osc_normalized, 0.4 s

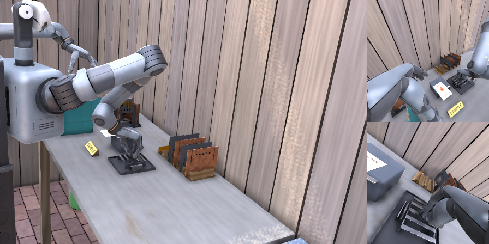R 418 -181 55, 12 -8 -99, 87 -47 15, 0, tips 17 41 122, 24 54 125, 6 57 124, -13 50 121. L 419 164 331, -21 -41 -89, -86 51 -4, 96, tips 17 13 122, 29 -106 123, 6 -107 125, -18 -107 121. Camera -645 -1295 751, 74 59 -33, 65 -75 10

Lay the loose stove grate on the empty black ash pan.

[0.004, 0.000, -0.017, 0.000, 0.000, 0.000, 1.00, -0.027, -0.095, 0.066, 0.003, 0.075, 0.047, 0.000, 0.034, 0.020, 0.000, 0.000, 0.000, 0.000, 0.000, 0.000, 0.000, 0.000, 0.000, -1.00, 0.000, 0.000, 0.000, 0.000, 0.000, 0.000, 0.000, 0.000, 0.000, 0.000, 0.000, 0.000]
